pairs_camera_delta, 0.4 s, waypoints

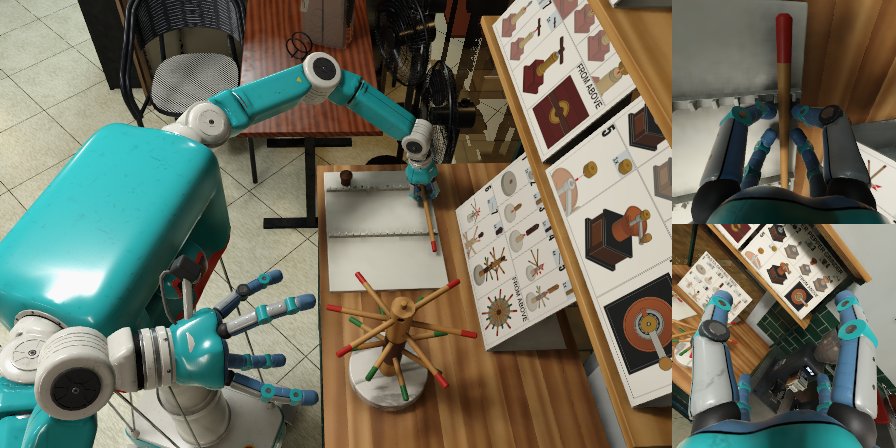R -51 121 618, 91 -9 39, 30 80 -51, 126, tips 0 -73 123, 72 0 123, 0 72 123, -72 0 123. L 243 -89 1564, 19 59 79, 66 -67 34, 28, tips 0 21 123, 20 0 123, 0 -21 123, -20 0 123. Base. Camera 2054, 2 -61 -79

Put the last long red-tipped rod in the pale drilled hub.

R: position x=+0 y=+0 z=+0 rotation rx=+0.0 ry=+0.1 rz=+0.0 | L: position x=+0 y=+0 z=+1 rotation rx=+0.2 ry=-0.5 rz=+0.3 grip=-24 thumb thumb_x=+0 thumb_y=-7 thumb_z=+0 index index_x=-6 index_y=+0 index_z=+0 middle middle_x=+0 middle_y=+8 middle_z=+0 ring ring_x=+7 ring_y=+0 ring_z=+0 | base forward=+0 left=+0 turn_left=+0.0
